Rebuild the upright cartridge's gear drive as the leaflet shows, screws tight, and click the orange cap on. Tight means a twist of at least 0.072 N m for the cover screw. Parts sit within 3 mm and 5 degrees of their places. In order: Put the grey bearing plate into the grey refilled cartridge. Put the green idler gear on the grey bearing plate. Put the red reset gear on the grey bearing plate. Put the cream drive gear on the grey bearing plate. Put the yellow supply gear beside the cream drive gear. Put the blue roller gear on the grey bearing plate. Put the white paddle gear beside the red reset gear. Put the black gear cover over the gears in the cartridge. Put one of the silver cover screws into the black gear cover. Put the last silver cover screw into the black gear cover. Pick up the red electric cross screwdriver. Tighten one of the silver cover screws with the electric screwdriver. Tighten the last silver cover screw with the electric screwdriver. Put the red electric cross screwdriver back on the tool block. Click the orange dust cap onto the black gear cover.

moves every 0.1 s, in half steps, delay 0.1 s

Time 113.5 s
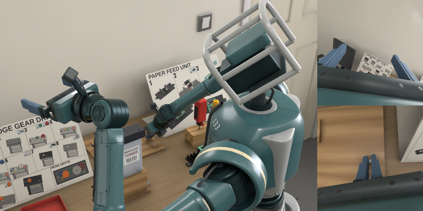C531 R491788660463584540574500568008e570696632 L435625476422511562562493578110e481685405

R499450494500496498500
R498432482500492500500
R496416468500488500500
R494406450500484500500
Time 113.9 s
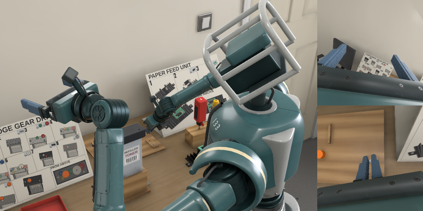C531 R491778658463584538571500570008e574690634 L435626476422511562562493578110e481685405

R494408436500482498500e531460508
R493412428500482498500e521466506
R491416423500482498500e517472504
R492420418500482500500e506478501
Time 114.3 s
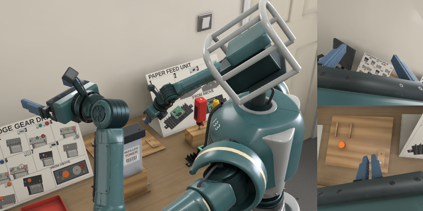C531 R489758645458584534562499578008e581683636 L435626476422511562562493578110e481685405

R492422414500482500500
R491424410500482498500
R491428408500482498500
R489430409500482500500
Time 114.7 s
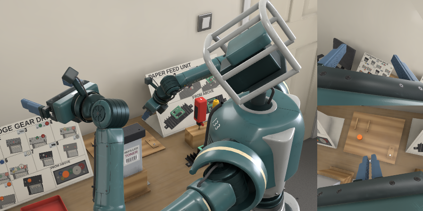C531 R487740625455585527550499587008e581678636 L435625476422511562562493578110e482684405

R491434406500482500500
R490436404500482500500
R490438400500482498500e449474494 Le500498500
R490444399500482498500
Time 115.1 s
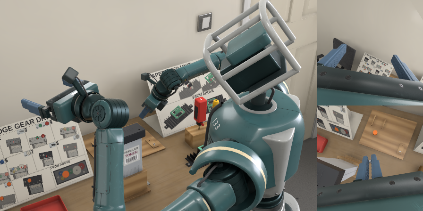C531 R486727608451585522540499592008e576676636 L435625476422511562562493578110e482684405

R490450400502484500500
R491470408500484500500
R493490422500486500500
R496506450
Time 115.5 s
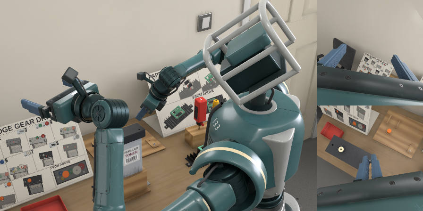C531 R483717585449585516527498596008e560671632 L435626476422511562562493578110e482684404

R497512478500496500500
R500510496
hold
R500502500
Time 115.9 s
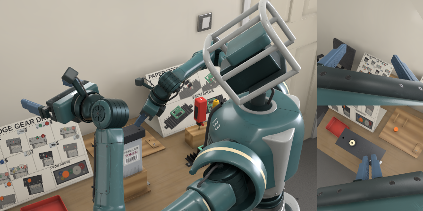C531 R483719581449585515524498597008e558672631 L435625476422511562562493578110e482684404

hold
hold
R500502500
R500506500
R500510500
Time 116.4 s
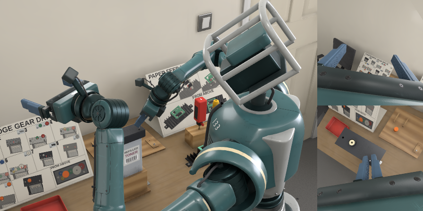C531 R483719581449585515524498597008e558672631 L435625476422511562562493578110e482684404

R502514500
R502514500e502498502
R500512500
R500508500
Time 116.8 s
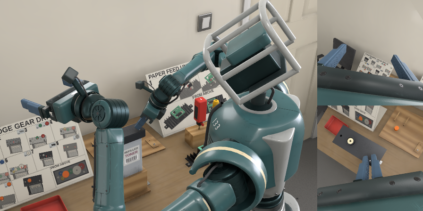C531 R483722581449585515524498597008e558672631 L435625476422511562562493578110e482684404

R500506500
hold
R500502500
hold
hold
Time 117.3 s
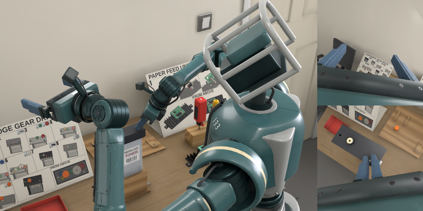C531 R483723581449585515524498597008e558673631 L435625476422511562562493578110e482684404

R500502500500500500510
R500502500500500500507
hold
hold
hold
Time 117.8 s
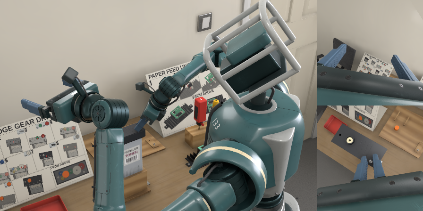C531 R483723581449585515524498597015e558673631 L435626476422511562562493578110e482684404

hold
R500486502
R501474510500504500500
R506468534500508500500
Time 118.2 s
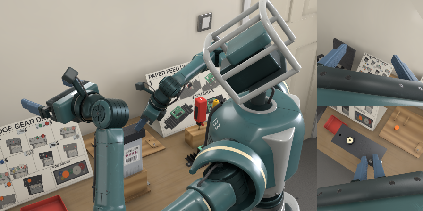C531 R483722581449585515524498597015e558672631 L435626476422511562562493578110e482684404

R511474559500512500500
R518502580498514498500
R519532592498516500500
R520556594500518500500
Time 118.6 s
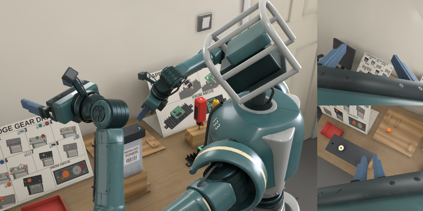C531 R485718592451585518531498595015e567671634 L435625476422511562562493578110e482684404

R519564590500518500503
R519570586500518500500
R518572584500518500500
R518576582498518500500
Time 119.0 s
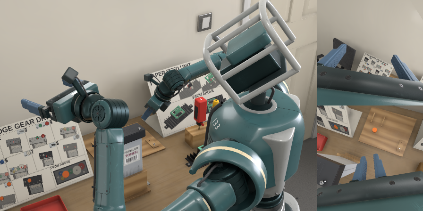C531 R489731611453585524544499590018e580677636 L435626476422511562562493578110e482684404

R518580578498518500500
R517582576500518500500e514508500
R517584572500518500500
R515584571500518500500
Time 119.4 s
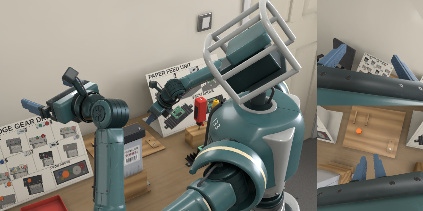C531 R493748628457586529555499584018e585680636 L435625476422511562562493578110e482684404

R516588567498516500503
R513592561498516500500
R513594555500518500500
R509590541500516500500
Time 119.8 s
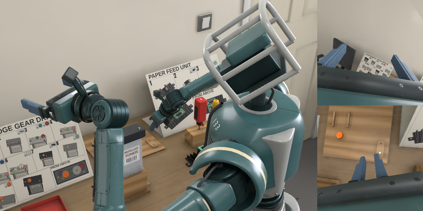C531 R497766642461586533565500576021e584684635 L435625476422511562562493578110e482684404

R505582528500512500500
R504560516500508500500
R501536506
R500514502500502500500
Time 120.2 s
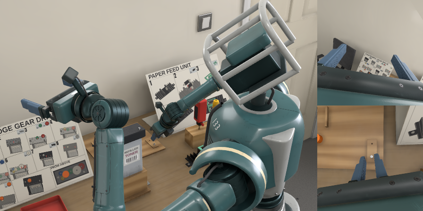C531 R498783649464586537572500570021e578691634 L435626476422511562562493578110e482684404

hold
hold
R497506504e490498499
R491512509
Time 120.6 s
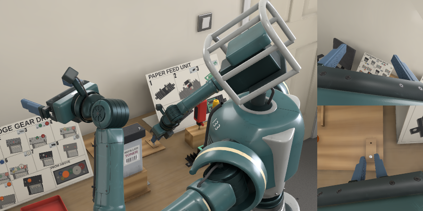C531 R498786649465586537572500569021e577692634 L435625476422511562562493578110e482684404

R489522509
R491528509
R495522505
R496514502
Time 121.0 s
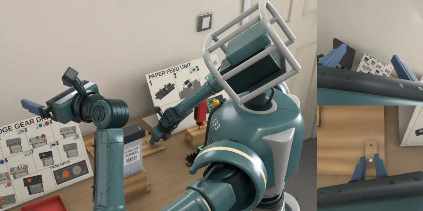C531 R496790651465586537572500569021e573695633 L435626476422511562562493578110e482684404

hold
hold
hold
R502500500500500500479
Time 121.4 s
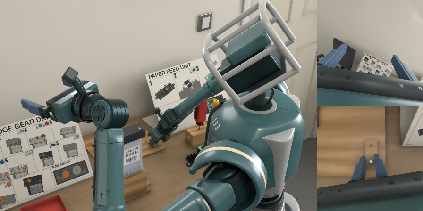C531 R496791651465586537572500569021e573695632 L435625476422511562562493578110e482684404

hold
hold
hold
hold
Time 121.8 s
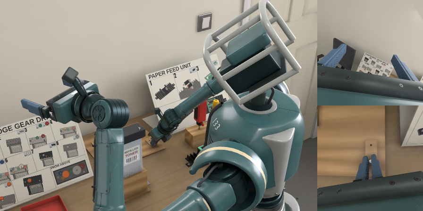C531 R496791651465586537572500569008e573695632 L435625476422511562562493578110e482684404

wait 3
R500494500
R500488500
R500476500
R500468500
R498458500
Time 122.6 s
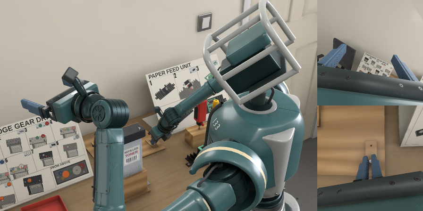C531 R496789651465586537572500569008e574694633 L435626476422511562562493578110e482684404

R498450496500496500500
R495430489500490500500
R490410481500486500500e531456510
R484398466500484500500e527456509
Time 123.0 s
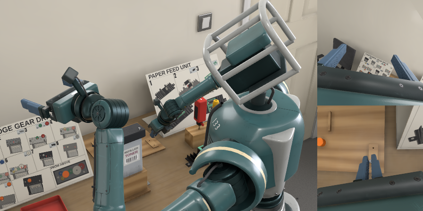C531 R496778650463586536570500571008e578689634 L435626476422511562562493578110e482684404

R478400454500482500500e523466505
R473406443500480500500e510474503
R470410435500480500500e500476502
R467416427500480500500e488478501
